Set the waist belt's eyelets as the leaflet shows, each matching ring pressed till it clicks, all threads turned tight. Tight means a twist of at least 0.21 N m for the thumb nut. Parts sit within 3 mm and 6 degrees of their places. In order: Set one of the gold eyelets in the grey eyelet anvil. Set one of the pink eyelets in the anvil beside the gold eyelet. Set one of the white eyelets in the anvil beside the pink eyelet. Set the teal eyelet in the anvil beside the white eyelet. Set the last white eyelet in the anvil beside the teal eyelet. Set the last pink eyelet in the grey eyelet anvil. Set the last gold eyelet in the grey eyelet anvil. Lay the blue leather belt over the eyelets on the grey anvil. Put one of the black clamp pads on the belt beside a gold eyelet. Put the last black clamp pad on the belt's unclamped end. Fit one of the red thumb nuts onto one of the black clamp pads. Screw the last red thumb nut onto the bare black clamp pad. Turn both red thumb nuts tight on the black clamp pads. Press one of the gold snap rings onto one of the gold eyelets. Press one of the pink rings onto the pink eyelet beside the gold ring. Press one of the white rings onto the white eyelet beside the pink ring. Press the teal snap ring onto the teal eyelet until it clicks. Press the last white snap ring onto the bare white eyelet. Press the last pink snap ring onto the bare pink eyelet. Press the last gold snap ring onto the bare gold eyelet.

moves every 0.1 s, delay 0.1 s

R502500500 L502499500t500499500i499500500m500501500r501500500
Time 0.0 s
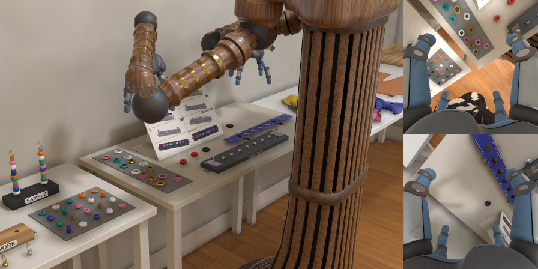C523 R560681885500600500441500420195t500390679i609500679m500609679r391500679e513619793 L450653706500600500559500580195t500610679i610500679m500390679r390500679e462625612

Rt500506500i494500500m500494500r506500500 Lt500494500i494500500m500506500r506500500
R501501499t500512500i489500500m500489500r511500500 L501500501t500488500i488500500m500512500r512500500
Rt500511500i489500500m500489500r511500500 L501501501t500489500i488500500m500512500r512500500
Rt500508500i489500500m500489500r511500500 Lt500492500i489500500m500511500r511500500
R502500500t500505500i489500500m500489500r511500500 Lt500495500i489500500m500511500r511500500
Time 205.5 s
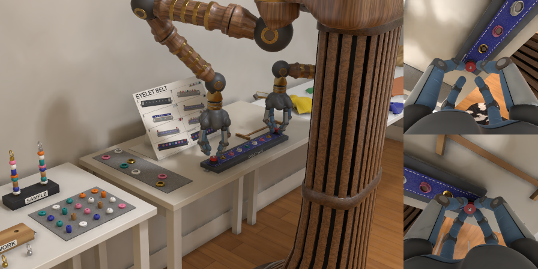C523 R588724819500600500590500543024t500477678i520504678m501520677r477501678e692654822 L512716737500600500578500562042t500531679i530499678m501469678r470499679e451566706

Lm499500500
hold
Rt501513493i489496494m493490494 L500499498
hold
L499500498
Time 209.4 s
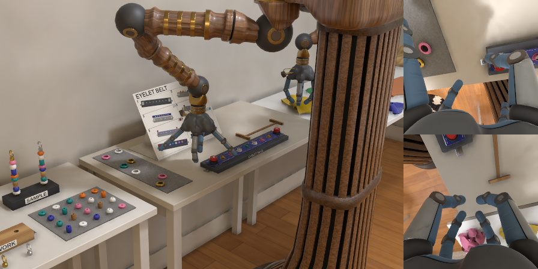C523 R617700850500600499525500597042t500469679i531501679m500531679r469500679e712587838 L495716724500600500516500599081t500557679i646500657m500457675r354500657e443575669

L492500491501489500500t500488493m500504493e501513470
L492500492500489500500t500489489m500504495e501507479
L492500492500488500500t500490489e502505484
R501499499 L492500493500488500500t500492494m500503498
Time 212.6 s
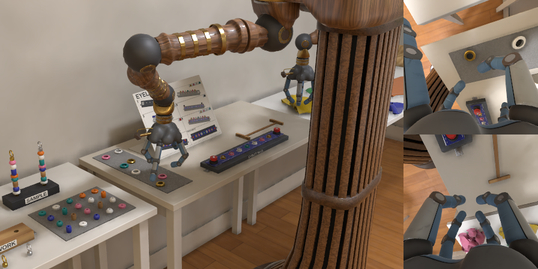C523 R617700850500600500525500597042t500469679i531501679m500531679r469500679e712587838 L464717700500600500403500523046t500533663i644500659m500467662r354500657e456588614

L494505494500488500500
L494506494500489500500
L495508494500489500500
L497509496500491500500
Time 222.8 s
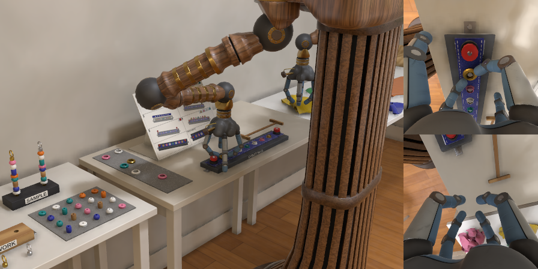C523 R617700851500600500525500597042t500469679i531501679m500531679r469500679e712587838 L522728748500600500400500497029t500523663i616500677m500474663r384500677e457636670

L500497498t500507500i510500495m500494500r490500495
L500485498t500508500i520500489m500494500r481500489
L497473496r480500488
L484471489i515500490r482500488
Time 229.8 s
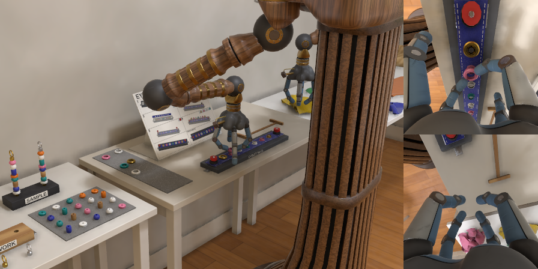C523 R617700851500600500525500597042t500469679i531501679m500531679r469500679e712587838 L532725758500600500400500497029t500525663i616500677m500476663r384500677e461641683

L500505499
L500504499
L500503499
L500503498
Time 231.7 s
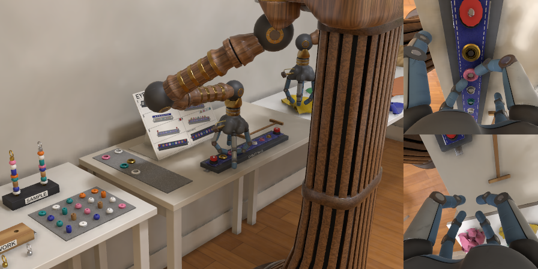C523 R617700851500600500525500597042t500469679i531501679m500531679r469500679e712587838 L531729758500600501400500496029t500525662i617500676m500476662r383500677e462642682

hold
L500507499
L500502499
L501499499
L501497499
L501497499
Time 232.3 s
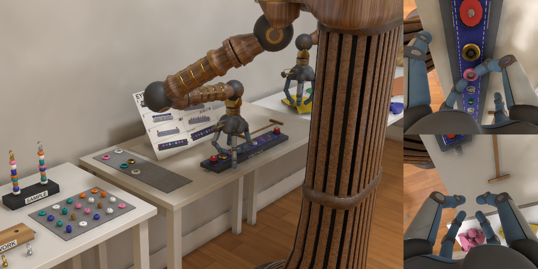C523 R617700851500600500525500597042t500469679i531501679m500531679r469500679e712587838 L531729758500600500400500497029t500525663i617500676m500477663r383500677e462642682

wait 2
Lt500479483i499500501m500530474r501500500
Lt500484488m500524482
Lt500494496i499500500m500509494r499500500
L500497499t500501500i500500499m500499500r499500500
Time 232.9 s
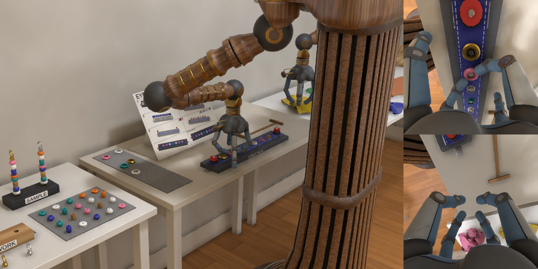C523 R617700851500600500525500597042t500469679i531501679m500531679r469500679e712587838 L531729758500600500400500497028t500525664i616500677m500477664r384500677e462642682

Lt500501500i501500499
Lt500502500m500497500
Lt500504500i505500498m500495500r497500498
L500498498t500508499i517500491m500491499r485500491
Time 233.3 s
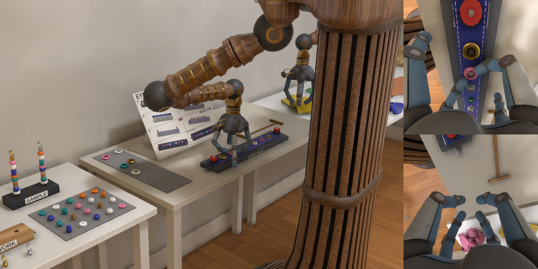C523 R617700851500600500525500597042t500469679i531501679m500531679r469500679e712587838 L532728758500600500400500497031t500527664i616500676m500475664r383500677e462642682

L500485498t500506499i520500488r483500490
L497473496i519500487r484500490
L485472485i514500490r485500489
L473478474499501500500i510500493r488500491
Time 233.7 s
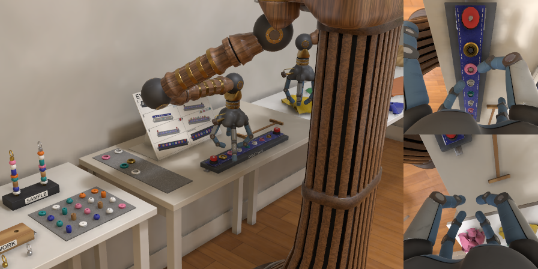C523 R617700851500600500525500597042t500469679i531501679m500531679r469500679e712587838 L530720757500600501400500497046t500533663i638500664m500468663r365500666e460639682

L465486467r492500493
L463493465i502500498r496500497
L462498465
L463499465500501500500r496500496
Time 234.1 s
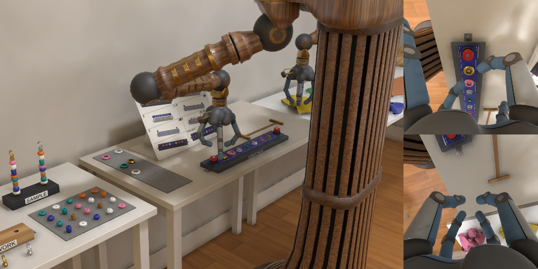C523 R617700851500600500525500597042t500469679i531501679m500531679r469500679e712587838 L514715743500600500400500498046t500533663i645500659m500467663r357500660e454629664

L463500465i504500496r497500497
L463499465i505500496r497500497
L462499465r496500496
L461500467500501500500i503500497r496500496
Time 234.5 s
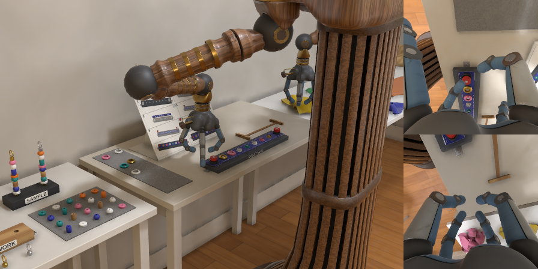C523 R617700851500600500526500597042t500469679i531501679m500531679r469500679e712587837 L498715728500600500400500499046t500533663i645500659m500467663r357500660e452617641

L459500470
L456500474
L453500480
L452499485
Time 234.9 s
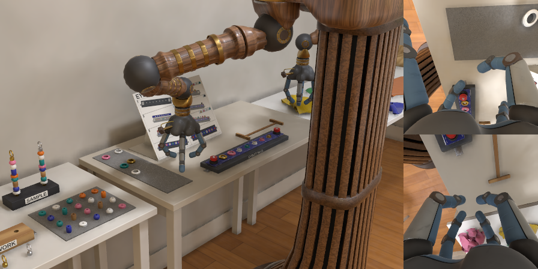C523 R617700851500600500525500597042t500469679i531501679m500531679r469500679e712587838 L478715716500600500400500500046t500533663i646500657m500467663r357500660e455606624

L451499492499501501500
L450500497
L450500503
L451501507501500500500
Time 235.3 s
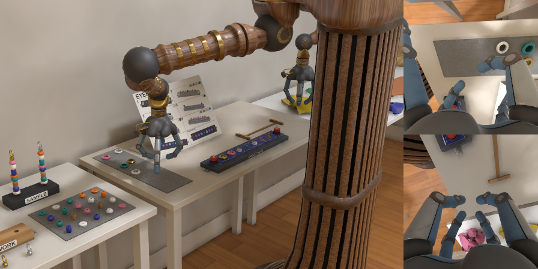C523 R617700851500600500525500597042t500469679i531501679m500531679r469500679e712587838 L456715713500600499400500501046t500533663i646500657m500467663r357500660e455598620

L452504510501501500500
L456509511500501501500
L469518512
L484525513
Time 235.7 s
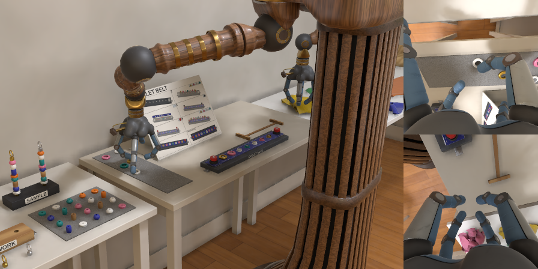C523 R617700851500600500525500597042t500469679i531501679m500531679r469500679e712587838 L435718718501600500400501502046t500533663i646500657m500467663r357500660e452599626

L496523509
L503516505
L504508502
hold
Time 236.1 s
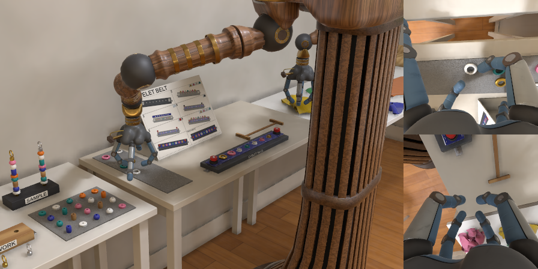C523 R617700851500600500525500597042t500469679i531501679m500531679r469500679e712587837 L433727722501600499400501502046t500533663i646500657m500467663r357500660e451606632

hold
hold
hold
L502504500
L502509500e499504505
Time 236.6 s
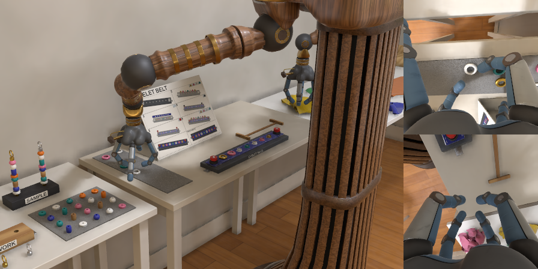C523 R617700851500600500525500597042t500469679i531501679m500531679r469500679e712587837 L434727722500600500400500502046t500533663i646500657m500467663r357500660e451607633

L501512499
L500512498
L501510499
L501507499t500498500m500503500r497500497
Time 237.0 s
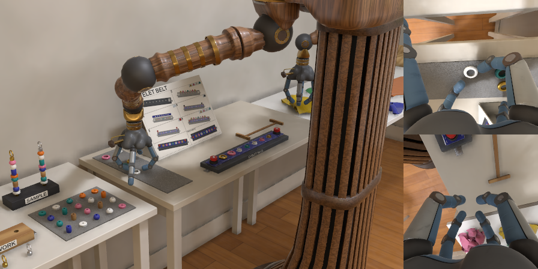C523 R617700851500600500525500597042t500469679i531501679m500531679r469500679e712587837 L434732722500600500400500502046t500533663i646500657m500467663r357500660e452609634

L500505499t500496500m500505500
L500503499
Lm500505500
Lt500495500m500505500
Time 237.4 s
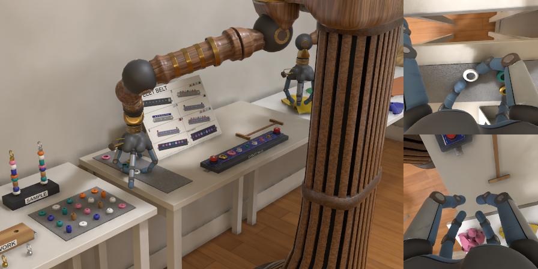C523 R617700851500600500525500597042t500469679i531501679m500531679r469500679e712587837 L434735722500600500400500502039t500530663i646500657m500471663r358500661e452611635

Lt500494500m500505500
Lm500505500
Lt500500499m500501499
Lt500498498i497500503m500505497r498500498
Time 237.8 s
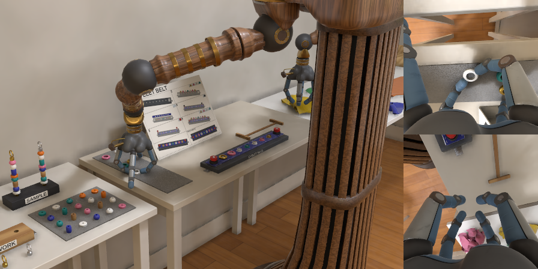C523 R617700851500600500525500597042t500469679i531501679m500531679r469500679e712587837 L434735722500600500400500502030t500525664i646500657m500475664r358500661e452611635

L501499499t500497497i493500506m500505496r501500500
L500492499i493500506m500505497r502500502
L501484499i494500505r502500501
L505476496t500497498i493500505m500505497r501500500
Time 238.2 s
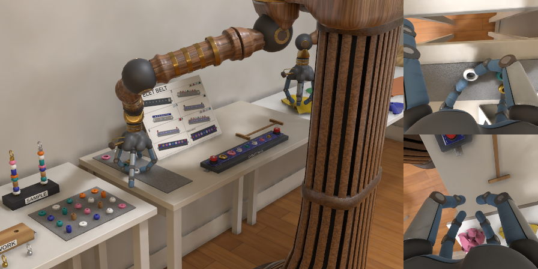C523 R617700851500600500525500597042t500469679i531501679m500531679r469500679e712587837 L434733722500600500400500501029t500525662i640500663m500476662r362500665e452610634

L511472492t500496498i493500505m500506497r502500501
L523474484i492500505m500507496r501500500e503480480
L533478477t500495498i492500505r499500500e507483473
L540483472t500494497i492500505m500508495r499500499e510486470
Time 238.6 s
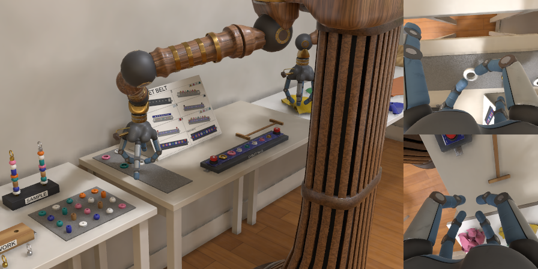C523 R617700851500600500525500597042t500469679i531501679m500531679r469500679e712587837 L439723719500600500400500501029t500525662i633500668m500477662r370500670e452603628

L543488470500499499500i492500505m500509495r499500499e512490471
L544491470i491500505r503500502e514494471
L545493472t500494496r506500504e514496473
L547493476i495500502e513498477
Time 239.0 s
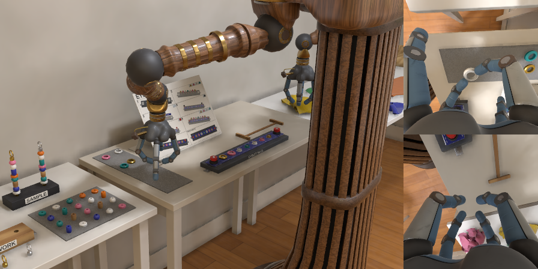C523 R617700851500600500525500597042t500469679i531501679m500531679r469500679e712587837 L460716705499600500400499501029t500525663i622500675m500477663r370500670e458598613

L550494483i496500502r503500501e511504483
L552496494500499499500e505510496
L551498506i497500501r501500500e498517508
L548500518r505500503e492527522
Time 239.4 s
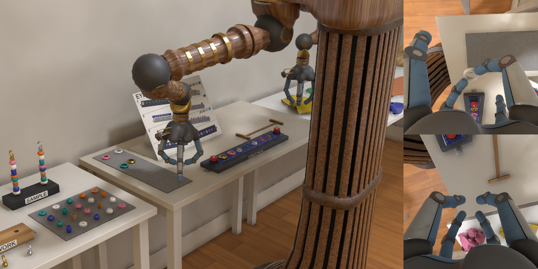C523 R617700850500600500525500597042t500469679i531501679m500531679r469500679e712587838 L480714699500600501400500500029t500525663i617500676m500477663r375500673e463600606

L543501528e489535534
L538503536
L534504540499499499500
L532504542
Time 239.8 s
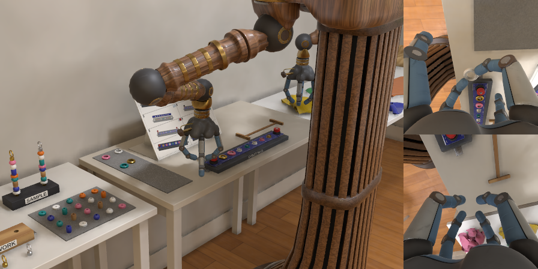C523 R617700851500600500525500597042t500469679i531501679m500531679r469500679e712587838 L501715713500600500400500499029t500525663i615500677m500477663r380500676e459614619

L532504542
L532504542501500500500
L531504542e505534555
L531504542
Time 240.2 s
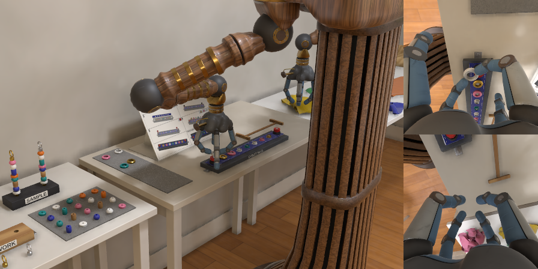C523 R617700851500600500525500597042t500469679i531501679m500531679r469500679e712587838 L515717732501600500400501498029t500525663i615500677m500477663r380500676e456629645

L531504541501499500500
L531504541
L530505541
L528505538
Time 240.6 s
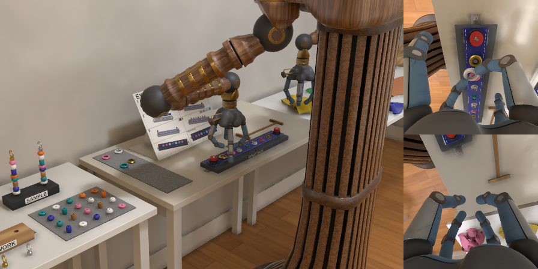C523 R617700851500600500525500597042t500469679i531501679m500531679r469500679e712587838 L529719752501600499400501497029t500525663i615500677m500477663r380500676e461642670

L525505533
L520506526
L515506519501499500500
L509508511
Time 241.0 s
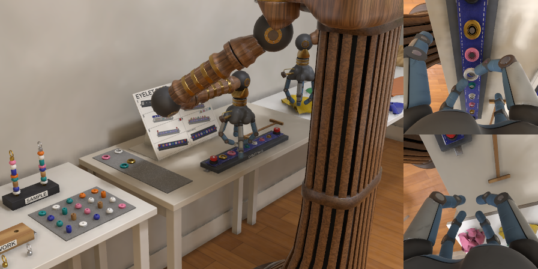C523 R617700851500600500525500597042t500469679i531501679m500531679r469500679e712587838 L539722766500600499400500497029t500525663i615500677m500477663r380500676e468649689

L503508503
L500505499
hold
hold
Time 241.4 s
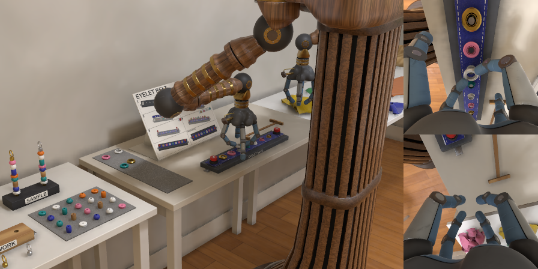C523 R617700851500600500525500597042t500469679i531501679m500531679r469500679e712587838 L541725768500600500400500497029t500525663i615500677m500477663r380500676e470651692

hold
hold
L500503499
L500505499500500501500
L500505499
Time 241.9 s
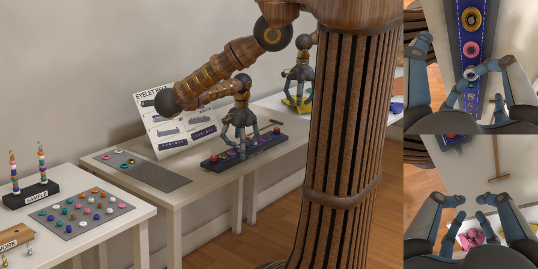C523 R617700851500600500525500597042t500469679i531501679m500531679r469500679e712587838 L541725768500600500400500497029t500525663i615500677m500477663r380500676e470651691

L500505499
L500504499
L500503499
L500503499
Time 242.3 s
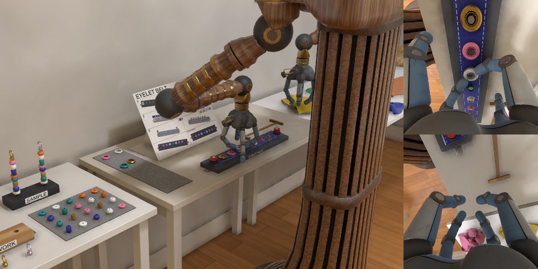C523 R617700851500600500525500597042t500469679i531501679m500531679r469500679e712587838 L541728768500600500400500497029t500525663i615500677m500477663r380500676e471652692

L501503499
L501503499
L501503498
hold
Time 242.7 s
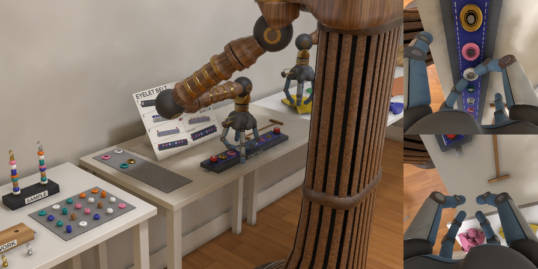C523 R617700851500600500525500597042t500469679i531501679m500531679r469500679e712587838 L541729768500600500400500497029t500525663i615500677m500477662r380500676e471652692

Lm501508496r500500499
L500502499
Lr501500500
Lt500491495i503500499m501511494r501500500
L500504498t500485490i506500498m500520486r498500499
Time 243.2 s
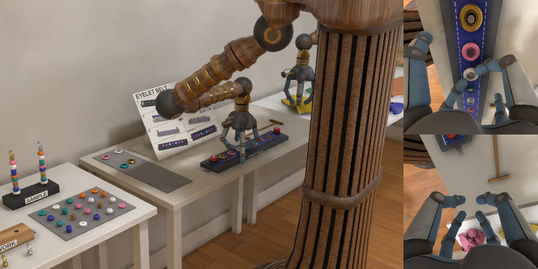C523 R617700851500600500525500597042t500469679i531501679m500531679r469500679e712587838 L541729768500600500400500497029t500525663i615500677m501477662r381500676e471652692

L500506498t500480485i504500498m500528478r499500499
L501507498i500501500r501500500
L501508499i497500501m499529477r503500501
L500510499
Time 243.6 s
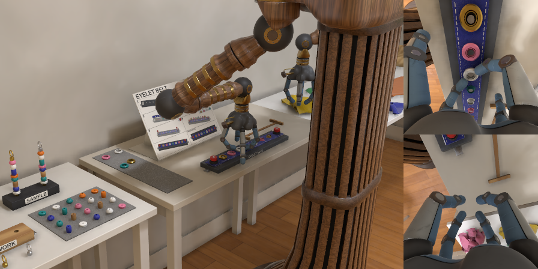C523 R617700851500600500525500597042t500469679i531501679m500531679r469500679e712587838 L541729768499600500400499497029t500525662i619500675m500477662r381500675e471652691

L501510499i497500501r502500501
L501511499
hold
L500511499
hold
L501506499
L501502499
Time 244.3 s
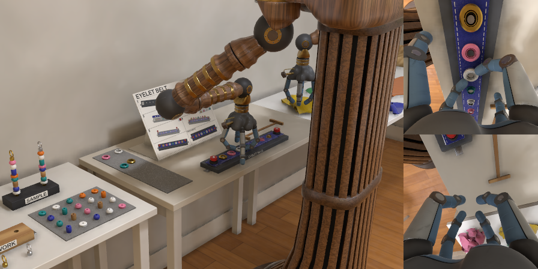C523 R617700851500600500525500597042t500469679i531501679m500531679r469500679e711587838 L541730768499600500400499497029t500526661i616500677m500476661r384500676e471652691

L501499499
L501497499
L501497499
hold
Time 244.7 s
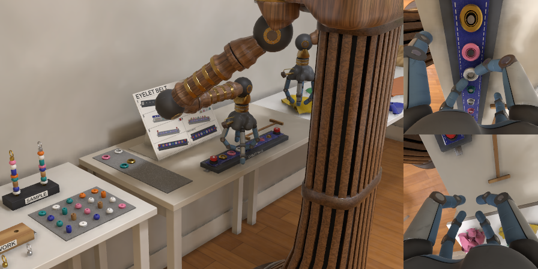C523 R617700851500600500525500597042t500469679i531501679m500531679r469500679e712587838 L541729768499600500400499497029t500525663i616500677m500477663r384500676e471652692

hold
Lt500484488m500523482
L501497499t500494497m500508495
Lt500501500m500499500
Lt500502500
L500498499t500502499m500497500
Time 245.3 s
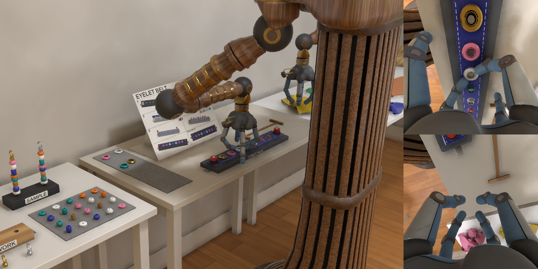C523 R617700851500600500525500597042t500469679i531501679m500531679r469500679e712587838 L541729768500600500400500497029t500526664i616500677m500477663r384500676e471652692

L500497498t500503499m500496500
L500485498t500506500i513500493m500492500r487500493
L497472497t500505500i521500489m500492500r483500491
L488469488i518500490r479500487
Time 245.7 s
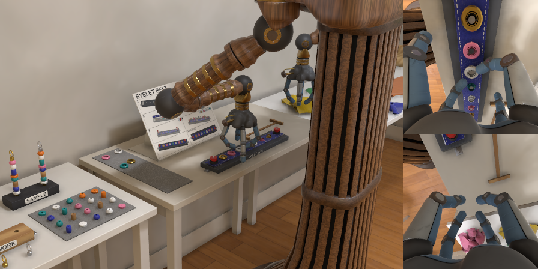C523 R617700851500600500525500597042t500469679i531501679m500531679r469500679e712587838 L541725768500600500400500497037t500530663i618500675m500473663r381500675e470651692

L478472476i516500489r483500488
L470481469i510500492
L466491464i508500493r493500495
L464497463i504500496r496500497
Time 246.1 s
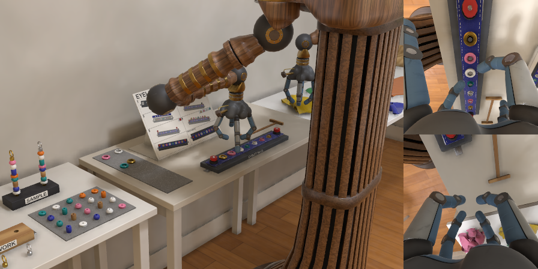C523 R617700851500600500525500597042t500469679i531501679m500531679r469500679e712587838 L532714760500600500400500497046t500533663i642500662m500467663r359500661e463645681

L464499464i504500496
L464501464i503500497r499500499
L465501464500500500500
L465501464
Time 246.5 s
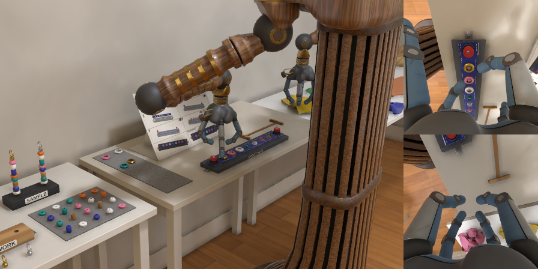C523 R617700851500600500525500597042t500469679i531501679m500531679r469500679e712587837 L516713744500600500400500497046t500533663i642500661m500467663r355500658e457636658

L464501463i503500497
L464501463i503500497
L465501464i503500497
L464501464i506500494e508476456
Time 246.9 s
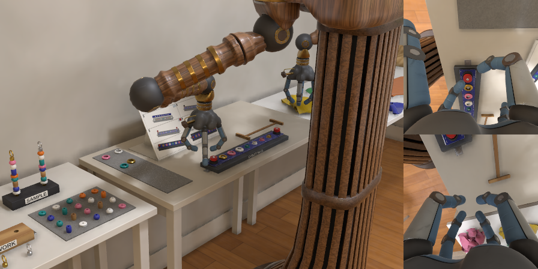C523 R617700851500600500525500597042t500469679i531501679m500531679r469500679e712587837 L502714730500600501400500497046t500533663i640500663m500467663r355500658e457624634

L464501464e510476459
L464501464e511475462
L462500466e512476465
L460500471
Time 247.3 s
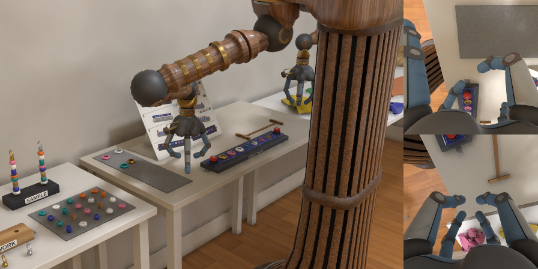C523 R617700851500600500525500597042t500469679i531501679m500531679r469500679e712587838 L483714712500600501400500497046t500533663i640500663m500467663r355500658e461613615

L456501478
L453501490
L452500502
L455500515
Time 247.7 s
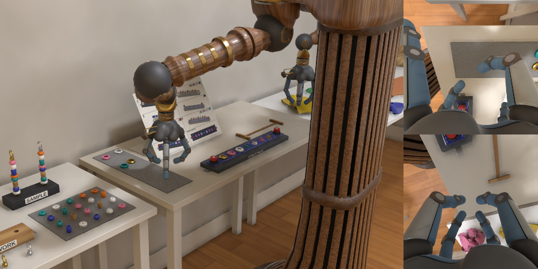C523 R617700850500600500525500597042t500469679i531501679m500531679r469500679e712587838 L464715703500600501400500497046t500533663i640500663m500467663r355500658e464605607

L458499525
L462499531
L465499534
L465500534
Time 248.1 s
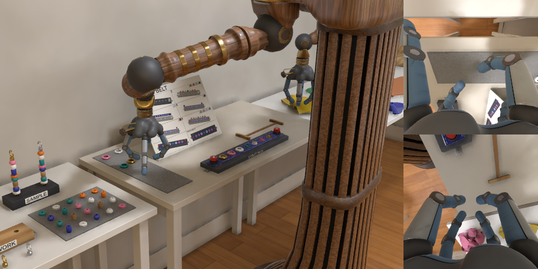C523 R617700851500600500525500597042t500469679i531501679m500531679r469500679e712587838 L444715713501600500400501497046t500533663i640500663m500467663r355500658e457604618

L465501534
L465504533e487506540
L467508532e489506540
L474517525
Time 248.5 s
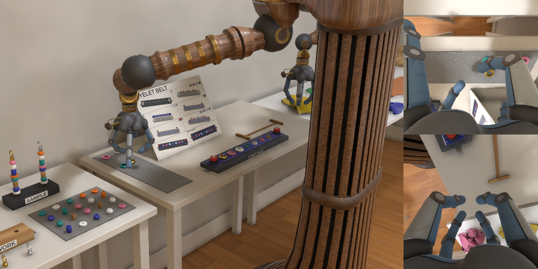C523 R617700851500600500525500597042t500469679i531501679m500531679r469500679e712587837 L428716729501600500400501497046t500533663i640500663m500467663r355500658e451607635

L484524515
L493523505
L499517500
L501509498
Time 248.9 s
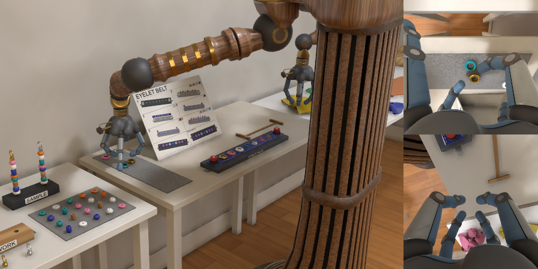C523 R617700851500600500525500597042t500469679i531501679m500531679r469500679e712587837 L420725737501600500400501497046t500533663i640500663m500467663r355500658e450613646

hold
hold
hold
hold
